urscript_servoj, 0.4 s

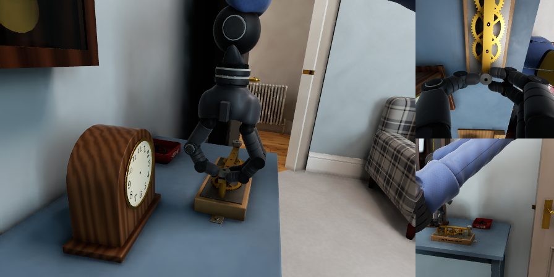R joints 120 21 -116 125 -63 14 2, 585 -12 78, 0 0 -100, -99 -16 0, 15, tips 0 -20 159, 15 18 160, -15 18 160. Torso joints 539. Base. Camera 443 401 299, 38 -87 -32, -91 -42 7
servoj([2.0895, 0.3591, -2.0238, 2.1776, -1.0940, 0.2487, 0.0391])
rq_move(230)
set_thumb([0.000, -0.020, 0.159])
set_index([0.015, 0.018, 0.160])
set_middle([-0.015, 0.018, 0.160])
set_torso([0.539])
set_base([0.000, 0.000, 0.0000])

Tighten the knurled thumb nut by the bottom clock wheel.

servoj([2.0942, 0.3585, -2.0285, 2.1782, -1.0878, 0.2514, -0.0042])
rq_move(233)
set_thumb([0.000, -0.022, 0.159])
set_index([0.015, 0.017, 0.160])
set_middle([-0.015, 0.009, 0.161])
set_base([0.000, 0.000, 0.0002])
